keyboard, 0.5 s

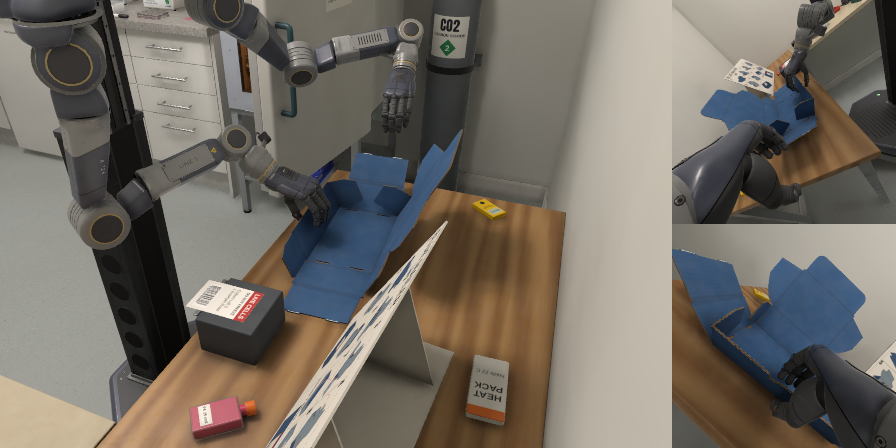R -61 654 1007, 22 97 -4, 96 -23 -18, 30, tips 15 24 124, 21 69 125, 4 69 125, -12 70 122, -28 72 109. L 139 559 1304, -4 99 -13, 26 14 96, 52, tips 15 -13 124, 21 -80 125, 4 -80 125, -12 -81 122, -28 -83 109. Base. Camera 1507, 0 56 83, 100 1 0

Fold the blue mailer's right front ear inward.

R> x11 thumb 0 6 0 index 0 -5 0 middle 0 -6 0 ring 0 -7 0 little 0 -5 0
